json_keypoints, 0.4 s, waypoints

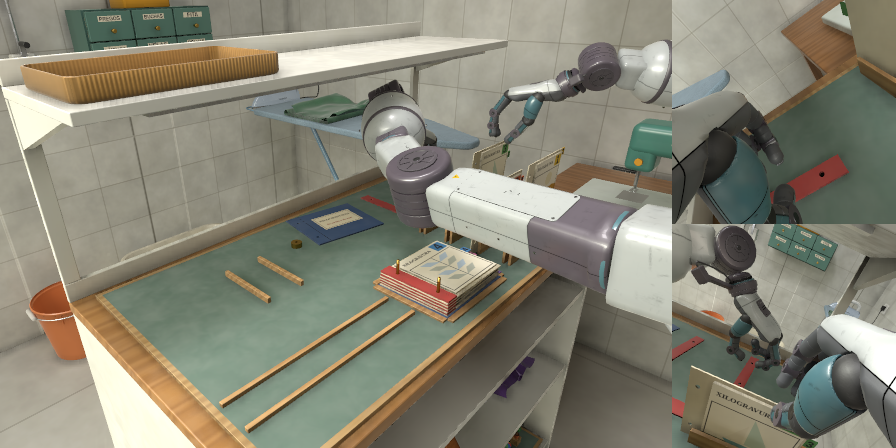R 828 -100 182, 18 28 -95, 90 34 27, 21, tips 22 48 153, 30 89 154, 6 88 155. L 990 48 52, 0 -2 -100, -35 94 -1, 14, tips 24 -34 134, 26 -83 136, 9 -54 93. Base. Camera -110 792 519, 83 -36 -43, -41 -91 -2
{"right": {"points": [806.8, -133.3, 295.5, 809.5, -107.1, 176.7, 846.4, -93.4, 187.6], "thumb": [21.8, 47.7, 153.4], "index": [29.7, 89.5, 154.2], "middle": [5.9, 88.3, 154.5]}, "left": {"points": [990.6, 49.8, 172.2, 984.2, 63.5, 51.9, 995.9, 31.9, 52.4], "thumb": [24.4, -34.4, 133.7], "index": [26.1, -82.6, 135.6], "middle": [8.8, -54.2, 92.7]}, "base": [0.0, 0.0, 0.000]}

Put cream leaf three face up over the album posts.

{"right": {"points": [806.6, -132.9, 295.7, 809.4, -106.6, 176.9, 846.2, -93.0, 187.7], "thumb": [21.7, 47.7, 153.4], "index": [29.7, 89.3, 154.6], "middle": [5.6, 88.1, 154.2]}, "left": {"points": [997.4, 44.1, 152.6, 992.3, 58.7, 32.4, 1004.3, 26.3, 32.9], "thumb": [24.3, -34.3, 133.7], "index": [25.7, -82.0, 134.8], "middle": [8.8, -54.3, 92.3]}, "base": [0.0, -0.2, 0.000]}
